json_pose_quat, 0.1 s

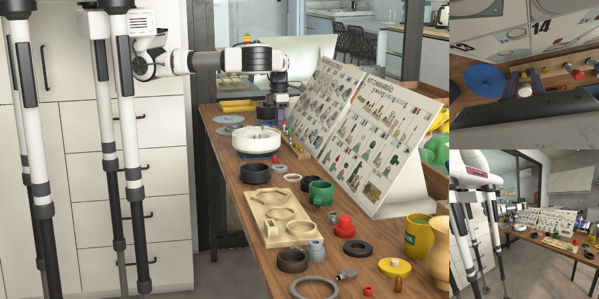R 722 1 26, 0 0 -100, -30 -95 0, 24. Base. Camera -273 -1662 527, 40 87 -29, 90 -43 -3
{"arm": {"position": [0.722, 0.001, 0.026], "rotation": [0.001, -0.988, 0.153, 0.001], "gripper": 0.024}, "base": [0.000, 0.000, 0.000]}

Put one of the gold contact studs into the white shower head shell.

{"arm": {"position": [0.721, 0.001, 0.027], "rotation": [0.001, -0.988, 0.155, -0.001]}}
